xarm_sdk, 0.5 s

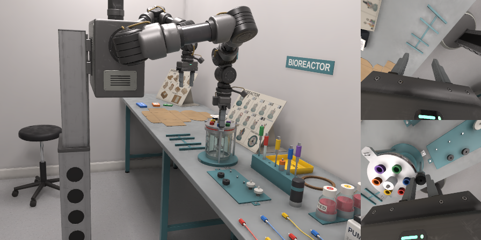R 491 -86 199, 0 0 -100, -28 -96 0, 26. L 455 307 308, 0 0 -100, -92 -39 0, 60. Base. Camera -116 -1385 552, 30 92 -24, 95 -30 5
right.set_servo_cartesian([490.9, -86.4, 199.3, -179.9, 0.0, -16.1])
right.set_gripper_position(199)
left.set_servo_cartesian([454.7, 306.5, 307.7, 179.9, -0.1, -67.1])
left.set_gripper_position(463)
base.move(0.0, 0.0, 0.0)

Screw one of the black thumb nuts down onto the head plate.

right.set_servo_cartesian([490.1, -86.8, 198.1, -180.0, 0.0, -83.9])
right.set_gripper_position(108)
left.set_servo_cartesian([454.5, 306.3, 307.9, 179.9, 0.0, -67.1])
base.move(0.1, 0.0, 0.0)
